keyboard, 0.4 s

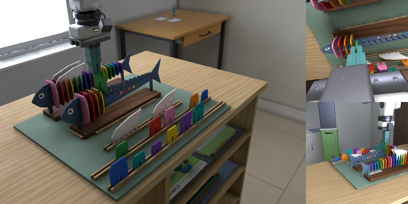R -166 288 734, 0 100 0, 65 0 76, 3. Camera 1259, -1 48 88, 100 2 0

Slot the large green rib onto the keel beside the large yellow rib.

> d1 f26 x3
